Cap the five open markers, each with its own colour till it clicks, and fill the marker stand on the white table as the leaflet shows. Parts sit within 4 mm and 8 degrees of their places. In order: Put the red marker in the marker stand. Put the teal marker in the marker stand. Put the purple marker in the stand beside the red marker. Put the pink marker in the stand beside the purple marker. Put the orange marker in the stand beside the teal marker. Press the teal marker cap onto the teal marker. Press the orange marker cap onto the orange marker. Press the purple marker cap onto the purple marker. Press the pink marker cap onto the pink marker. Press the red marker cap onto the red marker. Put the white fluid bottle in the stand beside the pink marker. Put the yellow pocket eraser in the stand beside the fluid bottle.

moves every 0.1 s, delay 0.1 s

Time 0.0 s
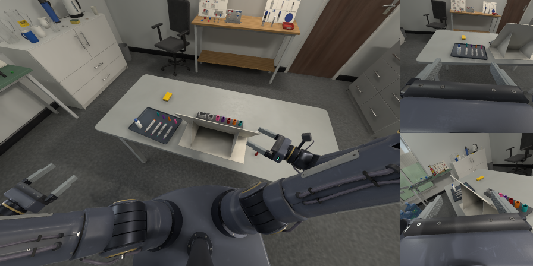C556 R557616328423511563563524573110e587536271 L371625291535524590593500463110e395547237 E493556

hold
E492499
E471497
E440494
E406490
E377487
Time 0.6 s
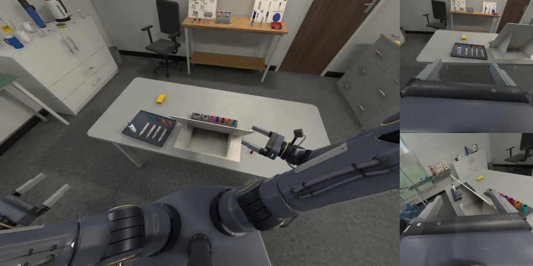C555 R548616333417511555556524579110e583536279 L366625278527524593596500472110e395547227 E488555

E356484
E346483
E347483
E359485
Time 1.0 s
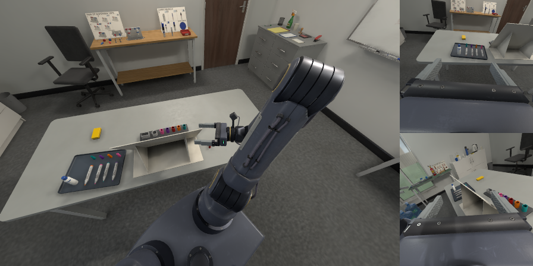C552 R488617341401511503506524597110e546537314 L362626198473524593596500527110e414548170 E456552

E383487
E415491
E450495
hold
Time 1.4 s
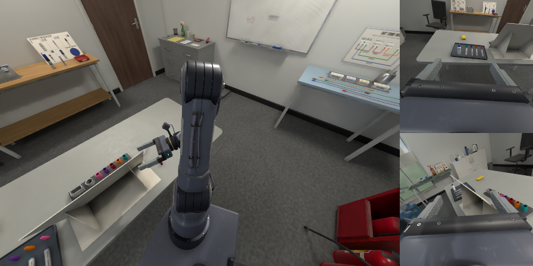C549 R434619317413511452455524586110e498538324 L399627130429524566568500573110e458549132 E425548

hold
hold
hold
hold
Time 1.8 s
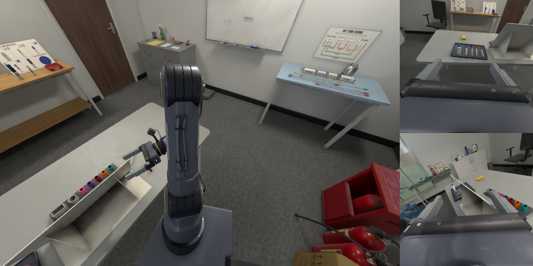C548 R427619311417511445448524582110e490538323 L408627122424524560562500578110e466549129 E420548

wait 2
B498498501
B495494502
R501500501 L501499501 B492490504
B489487506
B486483508
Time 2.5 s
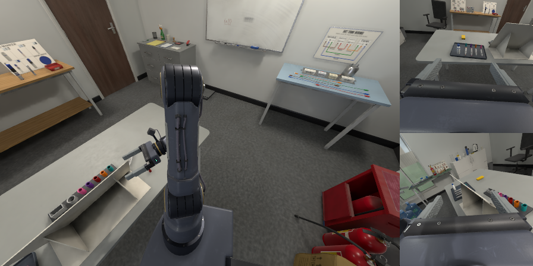C548 R427619311417511445449524582110e490538323 L408628122424524560562500578110e466549129 E420548

B483479509
B480475511
B477471512
B474468514
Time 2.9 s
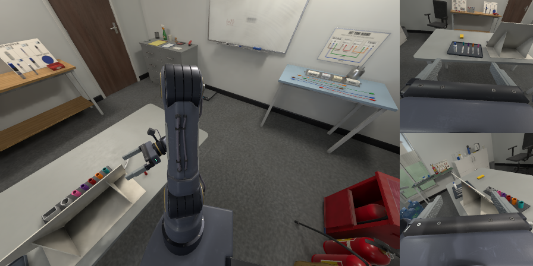C548 R427619311417511445449524582110e490538323 L408628122424524560562500578110e466549129 E420548

B471465515
B469462517
B466458518
B465456519
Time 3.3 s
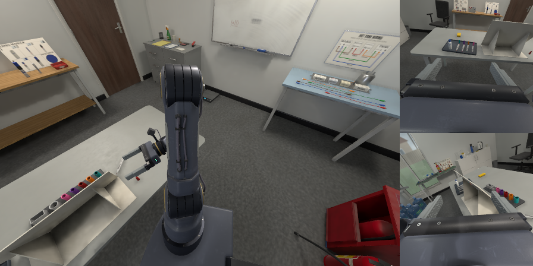C548 R427619312417511445449524582110e490538323 L408628122424524560562500578110e466549130 E420548

B463453520
B460450521
B458448522
B456445523
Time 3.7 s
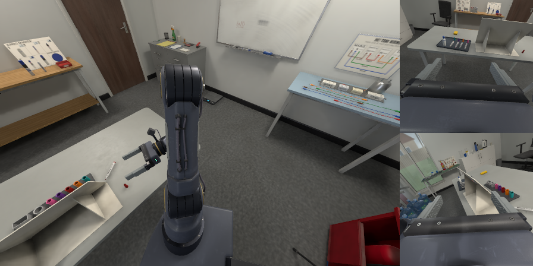C548 R427619311417511445449524582110e490538323 L408628122424524560562500578110e466549129 E420548

B455444524
B454442525
B453441525
B453441525
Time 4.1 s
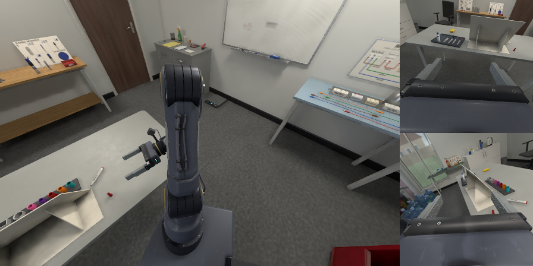C548 R427619311417511445449524582110e490538323 L408628122424524560562500578110e466549129 E420548

B452440526
B453440526
B452439526
B453441525
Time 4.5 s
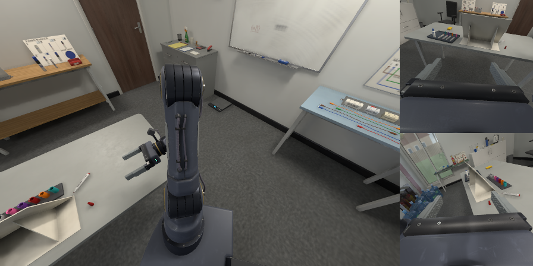C548 R427619312417511445449524582110e490538323 L408628122424524560562500578110e466549129 E420548

B452440526
B453441526
B453441525
B453441525
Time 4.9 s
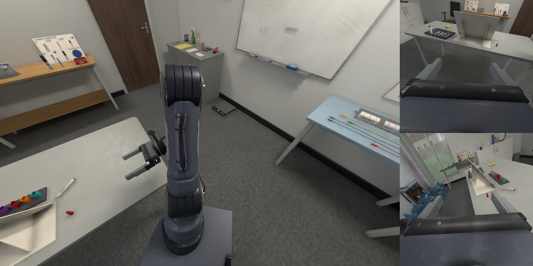C548 R427619311417511445448524582110e490538323 L408627122424524560562500578110e466549129 E420548

B455444524
B457445523
B458447522
B459449522
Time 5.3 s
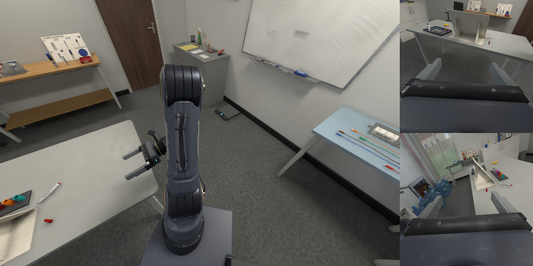C548 R427619311417511445448524582110e490538323 L408627122424524560562500578110e466549129 E420548

B461451521
B464455520
B466457519
B468460517
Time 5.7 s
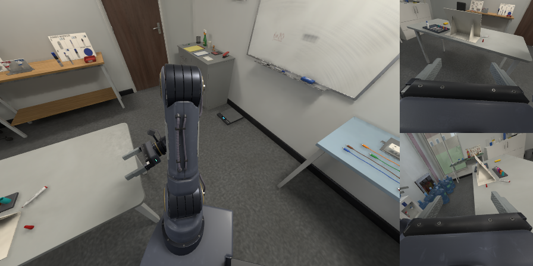C548 R427619311417511445448524582110e490538323 L408627122424524560562500578110e466549129 E420548

B470463515
B472466515
B475469514
B479474511
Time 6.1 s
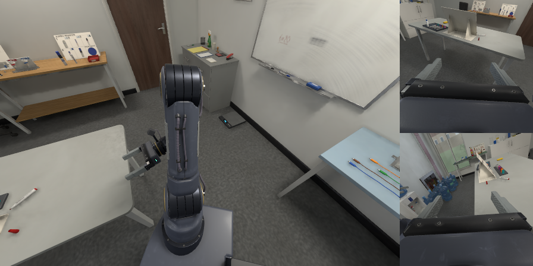C548 R427619311417511445449524582110e490538323 L408627122424524560562500578110e466549129 E420548

B481478510
B484481508
B487484507
B491488505
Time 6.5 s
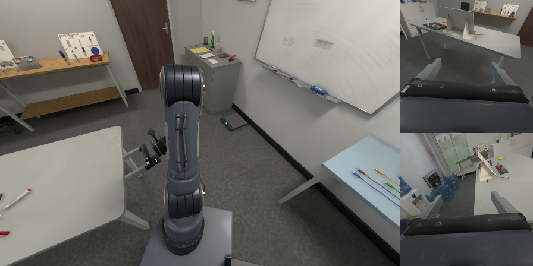C548 R427619311417511445448524582110e490538323 L408627122424524560562500578110e466549129 E420548

B494492504
hold
hold
hold
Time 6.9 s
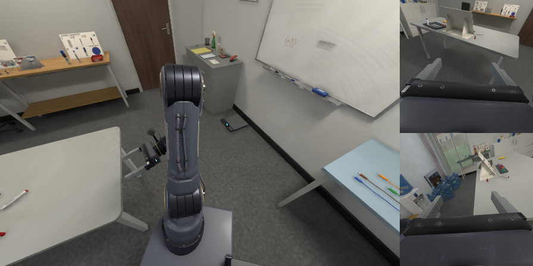C548 R427619311417511445448524582110e490538323 L408627122424524560562500578110e466549129 E420548

hold
hold
hold
B500499501
B500496502
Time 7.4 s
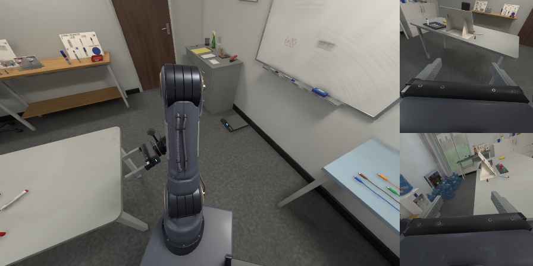C548 R427619311417511445449524582110e490538323 L408627122424524560562500578110e466549129 E420548

B499493504
B499489506
B499485508
B499481510
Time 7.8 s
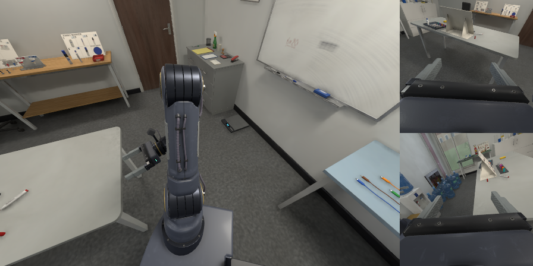C548 R427619311417511445449524582110e490538323 L408628122424524560562500578110e466549129 E420548

B499478512
B499475514
B498472516
B498468519
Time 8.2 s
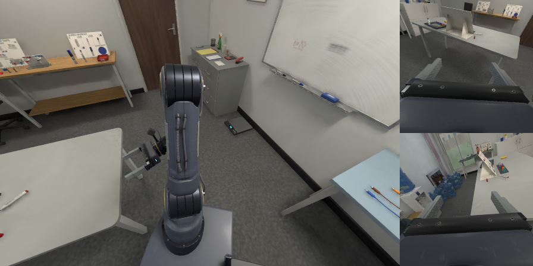C548 R427619311417511445449524582110e490538323 L408628122424524560562500578110e466549129 E420548

B498464520
B498461522
B498458524
B498456525
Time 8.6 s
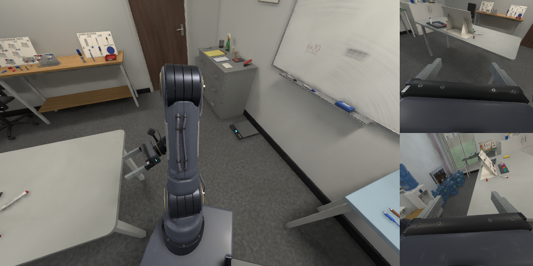C548 R427619311417511445449524582110e490538323 L408628122424524560562500578110e466549129 E420548

B498453526
B498449528
B498447530
B498443532
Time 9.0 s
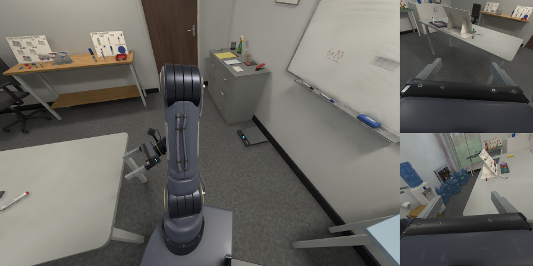C548 R427619311417511445449524582110e490538323 L408627122424524560562500578110e466549129 E420548

B498442533
B497440534
B497436536
B498435536
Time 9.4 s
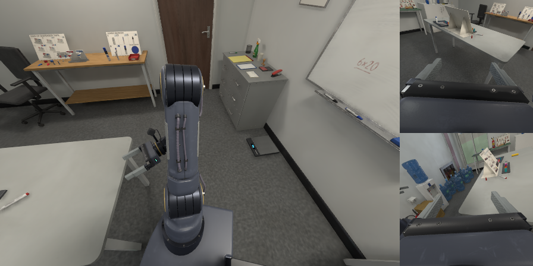C548 R427619312417511445449524582110e490538324 L408628122424524560562500578110e466549130 E420548

B498434537
B498431539
B497430540
B497429540
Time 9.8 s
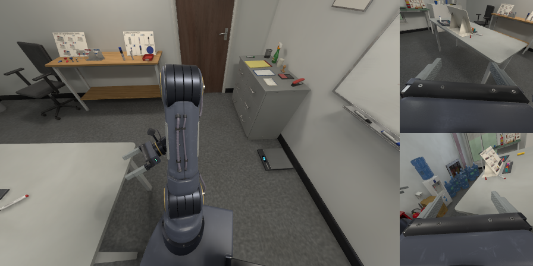C548 R427619311417511445449524582110e490538323 L408627122424524560562500578110e466549129 E420548

B498425542
B498426542
B498424543
B498424542
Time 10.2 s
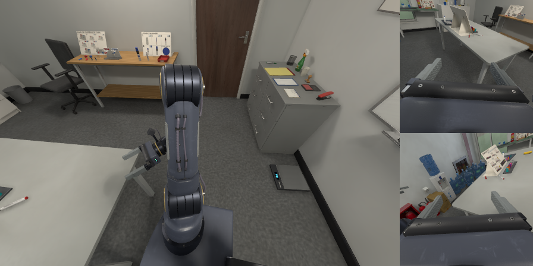C548 R427619311417511445449524582110e490538323 L408627122424524560562500578110e466549129 E420548

B498421544
B497422544
B497423544
B498420545
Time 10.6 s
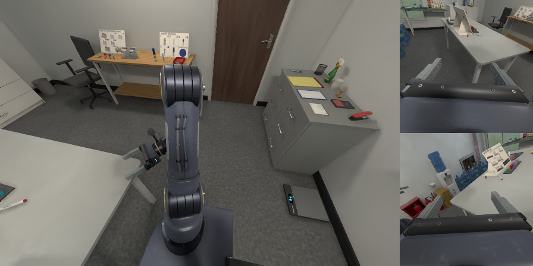C548 R427619311417511445449524582110e490538322 L408627122424524560562500578110e466549129 E420548

B498421544
B498421544
B498421545
B498423544
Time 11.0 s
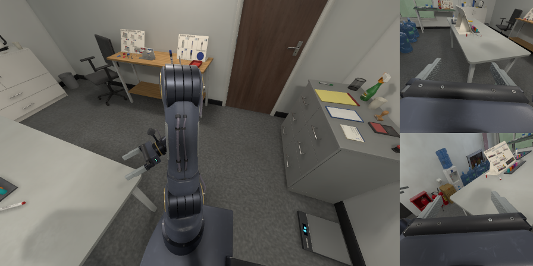C548 R427619311417511445448524582110e490538323 L408627122424524560562500578110e466549129 E420548

B497423543
B497424542
B498423543
B498424543
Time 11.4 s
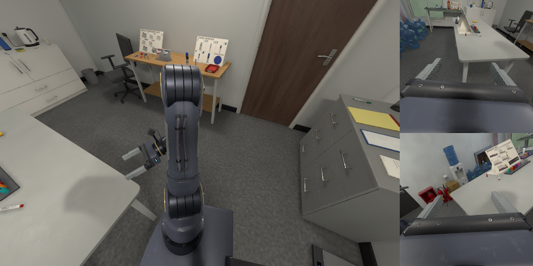C548 R427619311417511445448524582110e490538323 L408627122424524560562500578110e466549129 E420548

B497427541
B497426542
B498429540
B498432538
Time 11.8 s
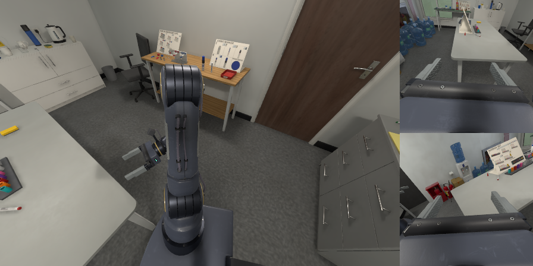C548 R427619311417511445448524582110e490538323 L408627122424524560562500578110e466549129 E420548

B498432538
B498435537
B498436536
B497437535
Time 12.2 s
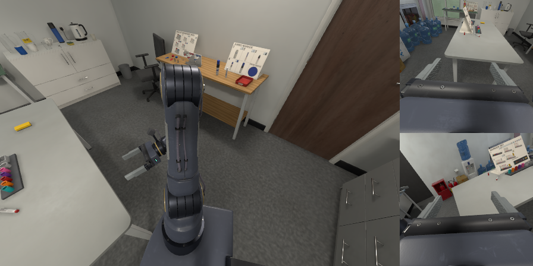C548 R427619311417511445448524582110e490538323 L408627122424524560562500578110e466549129 E420548

B497442533
B498445531
B498446531
B498449528
